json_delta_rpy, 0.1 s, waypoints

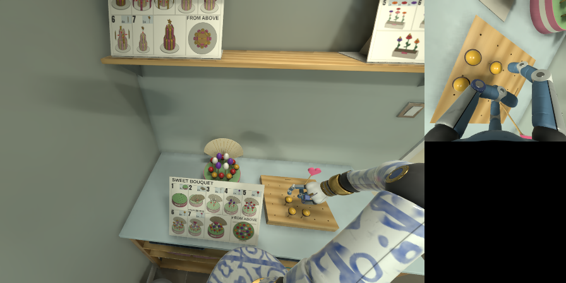R 459 -189 952, 20 41 -89, 98 -2 22, 48, tips 0 28 103, 30 17 147, -29 17 147. Base. Camera 25 161 1628, 76 10 -64, 12 -99 0

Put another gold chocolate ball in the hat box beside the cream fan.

{"arm": {"position": {"x": 3.7, "y": 10.5, "z": -30.0}, "thumb": {"thumb_x": 0.0, "thumb_y": 0.5, "thumb_z": 0.3}, "index": {"index_x": 0.5, "index_y": 0.9, "index_z": 0.3}, "middle": {"middle_x": -0.1, "middle_y": 0.0, "middle_z": 0.0}}, "base": {"forward": 0.0, "left": 0.3, "turn_left": 0.0}}
